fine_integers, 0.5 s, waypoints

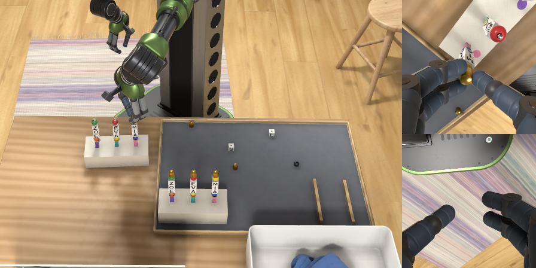R 73 -199 641, 0 -1 -100, 100 0 0, 27, tips 0 -23 145, 12 22 147, -12 22 147. L 562 358 986, 0 0 -100, -22 -98 0, 4, tips 0 11 145, 12 -10 146, -12 -9 146. Base. Camera 1330 1181 2102, -54 -42 -73, -63 78 2
7324,-19855,64073,22132,22220,-38,2736,0,-2286,14549,1151,2161,14671,-1152,2161,14671,56160,35761,98615,-31215,3466,25,369,0,1097,14475,1152,-1034,14601,-1151,-931,14639,0,0,0

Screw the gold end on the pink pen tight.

7334,-19858,64070,22131,22217,-44,2722,0,-2312,14556,1152,2117,14709,-1151,2117,14709,56461,35846,98630,-30271,-8084,30,1118,0,1466,14500,1152,-1425,14621,-1151,-1317,14657,5,7,0
